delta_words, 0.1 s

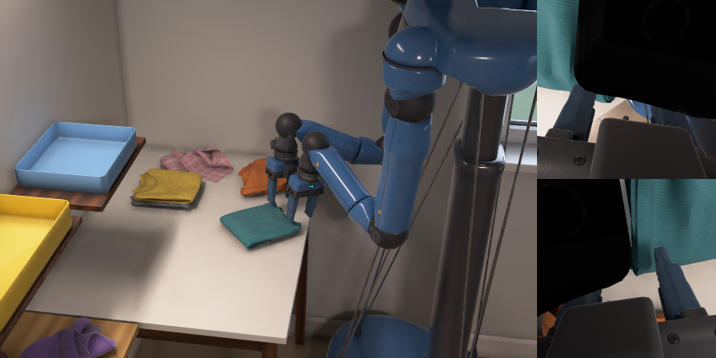R 40 1184 1885, -9 99 -11, -86 -14 -49, 52. L 94 1183 1795, -17 99 1, 86 14 49, 52. Base. Camera 1232, 0 51 86, 100 0 0

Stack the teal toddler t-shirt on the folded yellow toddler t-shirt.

R left 4 down 9 near 1 tipaway 0 open 3 L left 3 down 10 near 3 tipnear 1 open 3 B500500500
